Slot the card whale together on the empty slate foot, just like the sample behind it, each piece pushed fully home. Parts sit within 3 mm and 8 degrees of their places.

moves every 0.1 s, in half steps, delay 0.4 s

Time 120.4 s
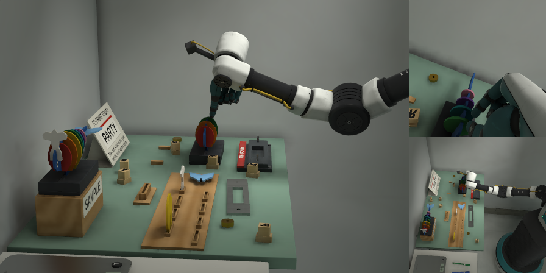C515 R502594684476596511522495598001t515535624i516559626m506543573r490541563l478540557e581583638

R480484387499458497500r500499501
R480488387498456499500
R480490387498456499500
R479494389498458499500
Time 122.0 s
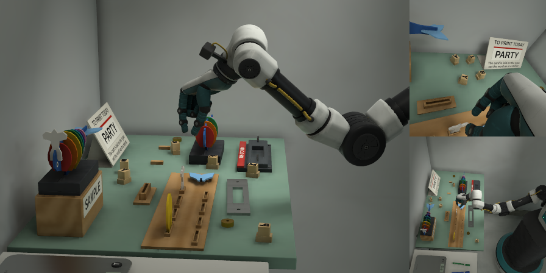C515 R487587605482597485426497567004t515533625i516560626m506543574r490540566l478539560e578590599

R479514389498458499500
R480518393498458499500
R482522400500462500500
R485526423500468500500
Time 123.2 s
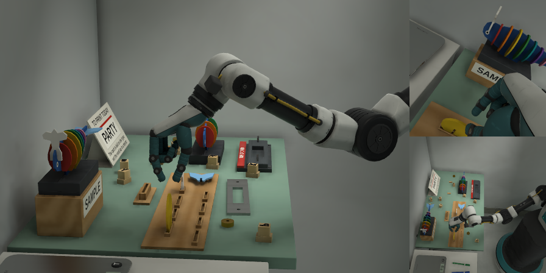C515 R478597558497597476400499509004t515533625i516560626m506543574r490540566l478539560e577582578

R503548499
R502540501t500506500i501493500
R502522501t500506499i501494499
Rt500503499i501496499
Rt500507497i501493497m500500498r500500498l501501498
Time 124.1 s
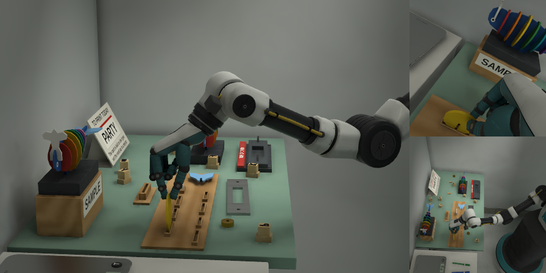C515 R478606558497597476400499510000t515538625i516554626m506543574r490540566l478539560e579585579

R512452538502520501500m500500497l500500498
R517450565502530501500m500500497r500500497l500500498
R521452586502538501500
R525458598502542501500m500500497r500501497l500501498
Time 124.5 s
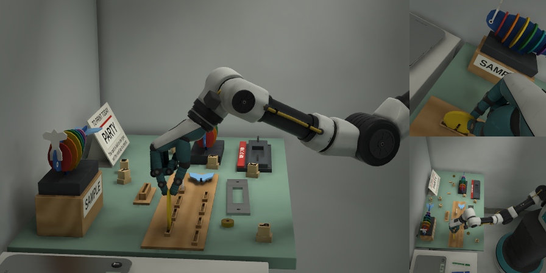C515 R478603559497597476401500511000t515539624i516553626m506544570r490540562l479540557e578584579

R525462600502542501500
R524464602502542501500
R525466604502542501500m500501498r500501499l500501498
R525468604502542501500
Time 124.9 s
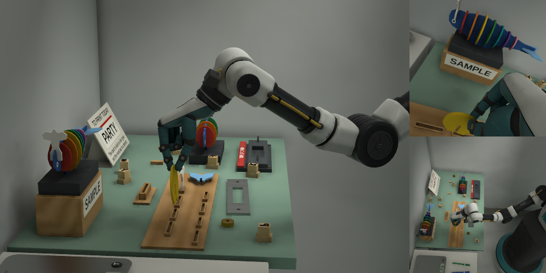C515 R480594572492597478405499532000t515539624i516553626m506544567r490540559l479540554e578586582

R526470602502542501500
R525470604502542501500t502508498r500501499
R525472604502542501500
R524472606502542501500
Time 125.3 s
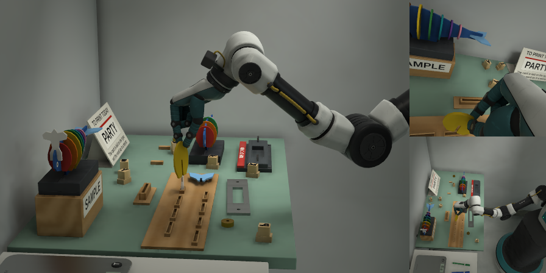C515 R484588592485597482418498557000t515539624i516553626m506544564r490541558l478541552e578588590

R525476604503542499500
R525476604503542499500
R526476602502542501500
R525476604502544501500
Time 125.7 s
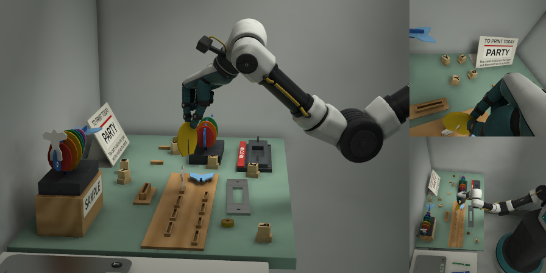C515 R488583613480597488437497578000t515539624i516553626m506545564r490542557l478542551e576588600

R525478604502542501500
R524480606502542501500
R523484605502542501500
R523486605502544501500
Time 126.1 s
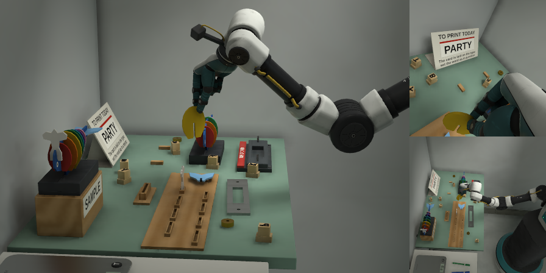C515 R493579634478597494462496592000t515539624i516553626m506545564r490542557l478542551e575586611

R523488603502542501500
R524494602502540501500
R523502593502538501500
R519514568502530501500
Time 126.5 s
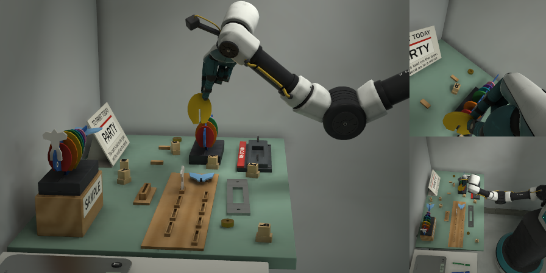C515 R497577655477597502489496599000t515539624i516553626m506545564r490542557l478542551e574581622

R511518540502520501500
R505514515
hold
hold
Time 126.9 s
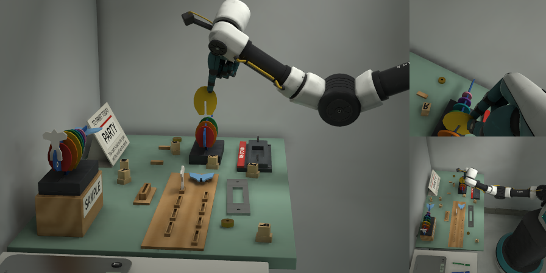C515 R500577675478597508516495599000t515539624i516553626m506545564r490542557l478542551e574576630

R505502498501498503500
R507510498502496505500
R507516498
R504518499
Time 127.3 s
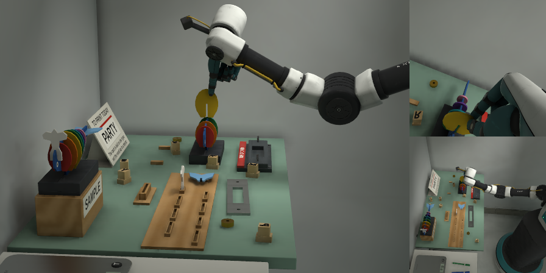C515 R501580678478597510522495597000t515539624i516553626m506545564r490542557l478542551e574575632

R503528499
R503538497
R503546497
R503546497
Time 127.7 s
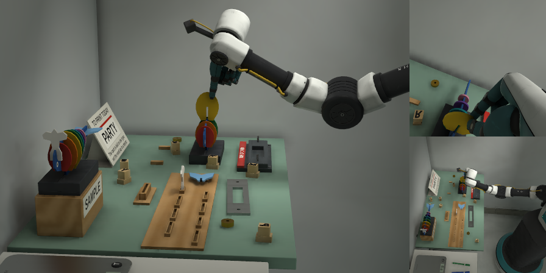C515 R502583678476596511520494598000t515539624i516553626m506545564r490542557l478542551e577578634

R503544499
R503540499
R503530499
R503520499
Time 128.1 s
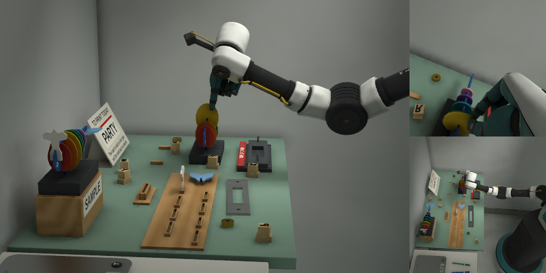C515 R501590678476596511520494598000t515539624i516553626m506545564r490542557l478542551e579581634

R503506499
hold
hold
R503498499
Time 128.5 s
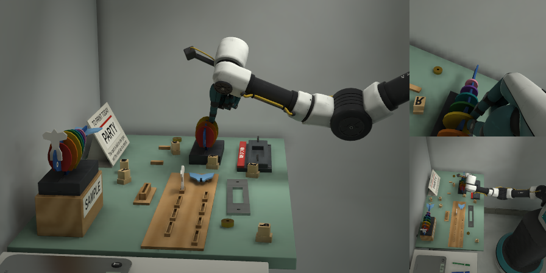C515 R501598678476597511520494598000t515539624i516553626m506545564r490542557l478542551e581585635

hold
hold
hold
hold
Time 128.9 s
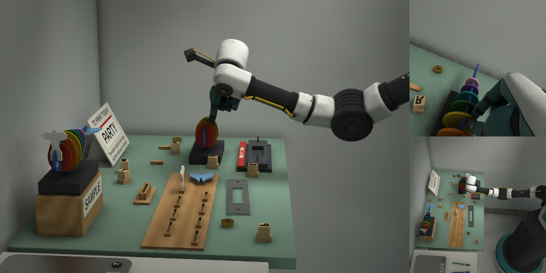C515 R501599678476596511520494598000t515539624i516553626m506545564r490542557l478542551e582586635

hold
hold
hold
hold
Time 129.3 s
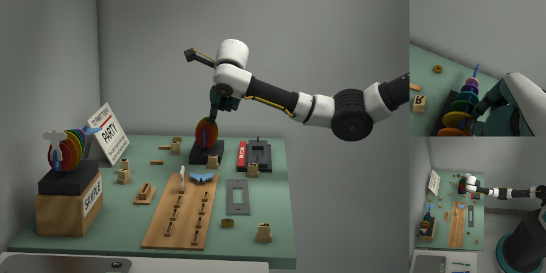C515 R501599678476596511520494598000t515539624i516553626m506545564r490542557l478542551e582586635

hold
hold
hold
hold
hold
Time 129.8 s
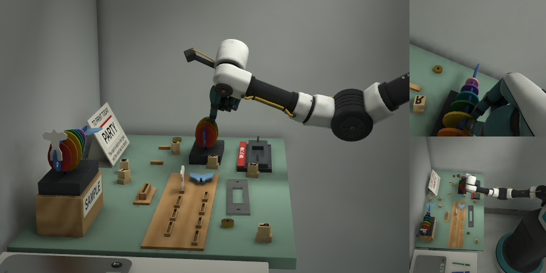C515 R501599678476596511520494598000t515539624i516553626m506545564r490542557l478542551e582586635

hold
hold
hold
hold
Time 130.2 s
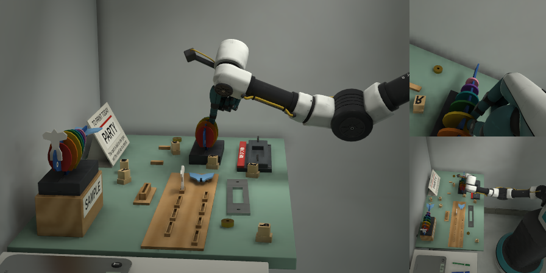C515 R501599678476596511520494598000t515539624i516553626m506545564r490542557l478542551e582586635

hold
hold
hold
hold
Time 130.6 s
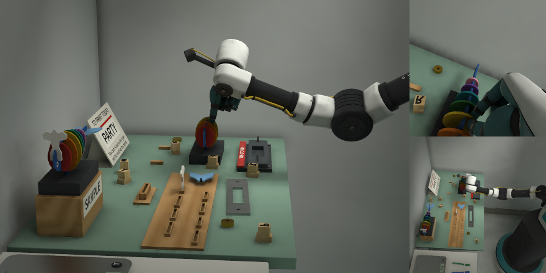C515 R501599678476596511520494598000t515539624i516553626m506545564r490542557l478542551e582586635

hold
hold
Rt503508498
hold
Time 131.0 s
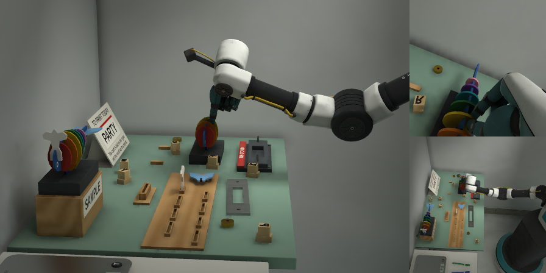C515 R501599678476596511520494598000t515539624i516553626m506545564r490542557l478542551e582586635

hold
hold
hold
hold
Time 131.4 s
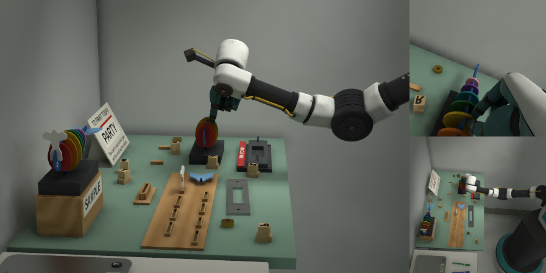C515 R501599678476596511520494598000t516539624i516553626m506545564r490542557l478542551e582586635

hold
hold
hold
hold
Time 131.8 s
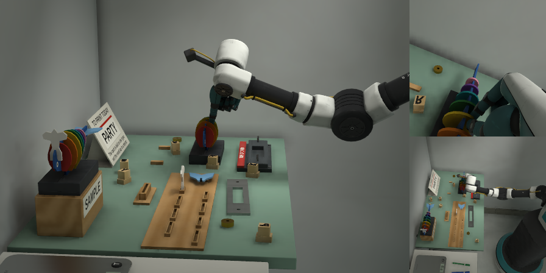C515 R501599678476596511520494598000t516539625i516553626m506545564r490542557l478542551e582586635

hold
hold
hold
hold
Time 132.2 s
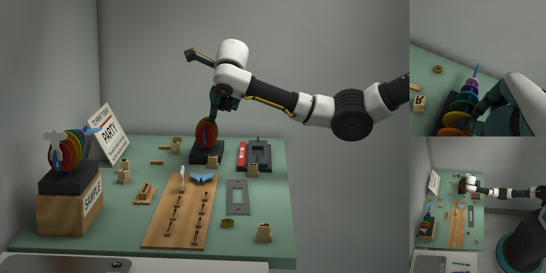C515 R501599678476596511520494598000t516539625i516553626m506545564r490542557l478542551e582586635

hold
hold
hold
hold
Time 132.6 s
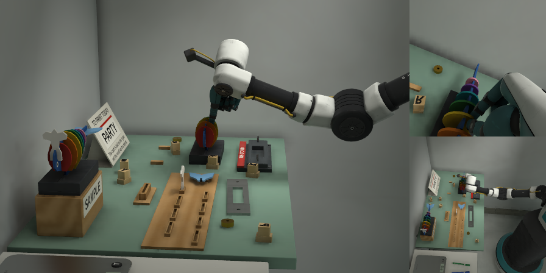C515 R501599678476596511520494598000t516539625i516553626m506545564r490542557l478542551e582586635

hold
hold
hold
hold
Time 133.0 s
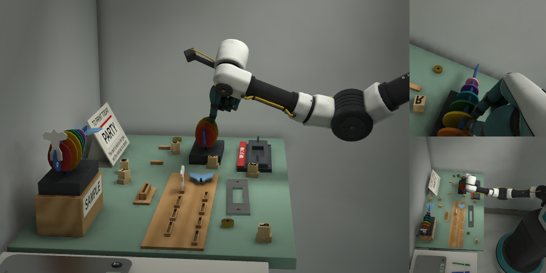C515 R501599678476596511520494598000t516539625i516553626m506545564r490542557l478542551e582586635

hold
hold
hold
hold
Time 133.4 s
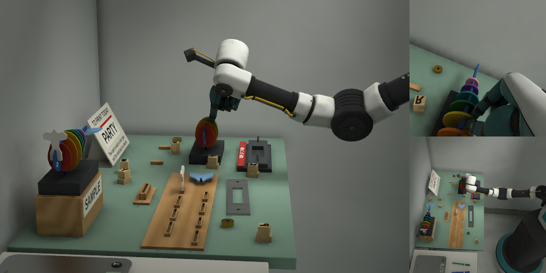C515 R501599678476596511520494598000t516539625i516553626m506545564r490542557l478542551e582586635

hold
Rt501506498i501494498
Rt500502500i500498500
Rt500499500i500501500
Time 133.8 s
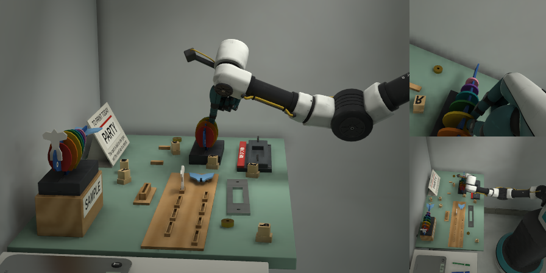C515 R501599678476596511520494598000t516539625i516553626m506545564r490542557l478542551e582586635

Rt500496500i499503500
Ri500503500
Ri499506501
Ri499507500
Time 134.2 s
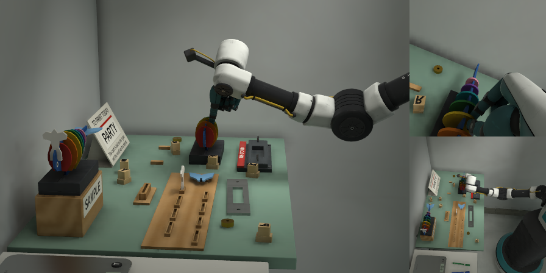C515 R501599678476596511520494598000t515539625i516554626m506545564r490542557l478542551e582586635

Ri499507500
Rt500501500i499504500m500500502r500499501l500499501
Ri500503499m500499505r500499504l500500503
Rm500500506l501498505
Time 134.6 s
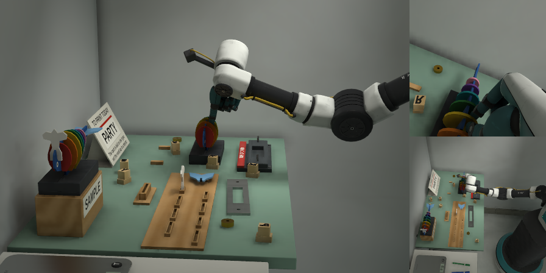C515 R501599678476597511520494598000t515535625i516554626m506545564r490542557l478542551e582586635

Ri500502499m500500506r500499503l501499503
Rm500500502r500499505
Rm500500502r500499505l501499503
Rm500500502
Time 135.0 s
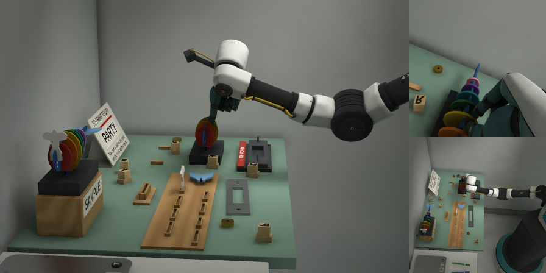C515 R501599678476596511520494598000t515536625i516556626m506544567r490541559l478541553e582586635

R503494499
R503492499m500500502r500500501l500500502
R503484499m500500502
R504476499
